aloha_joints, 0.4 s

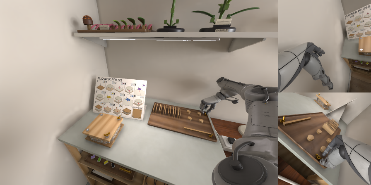R joints 41 89 -63 41 148 -82 -101, 432 -776 30, 0 -1 -100, 59 81 -1, 4, tips 16 36 134, 17 65 136, 7 47 80, -11 43 71. L joints 102 94 -67 113 -85 82 -135, 503 301 380, 0 0 -100, -100 0 0, 104, tips 9 10 133, 25 -112 135, 6 -113 135, -11 -113 131. Torso joints 686. Base. Head -27 30. Camera 134 -41 560, 77 -39 -51, -45 -89 0
[1.779, 1.646, -1.164, 1.972, -1.481, 1.437, -2.362, 1.00, 0.009, 0.010, 0.133, 0.025, -0.112, 0.135, 0.006, -0.113, 0.135, -0.011, -0.113, 0.131, 0.714, 1.555, -1.101, 0.723, 2.581, -1.424, -1.769, 0.04, 0.016, 0.036, 0.134, 0.017, 0.065, 0.136, 0.007, 0.047, 0.080, -0.011, 0.043, 0.071, 0.686, 0.000, 0.000, 0.000, -0.467, 0.528]

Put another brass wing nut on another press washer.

[1.780, 1.645, -1.163, 1.971, -1.481, 1.438, -2.362, 1.00, 0.009, 0.010, 0.133, 0.025, -0.112, 0.135, 0.006, -0.113, 0.135, -0.011, -0.113, 0.131, 0.708, 1.557, -1.098, 0.724, 2.588, -1.426, -1.772, 0.01, 0.017, 0.043, 0.135, 0.018, 0.055, 0.136, 0.007, 0.048, 0.079, -0.011, 0.043, 0.071, 0.686, 0.000, 0.000, 0.000, -0.467, 0.528]
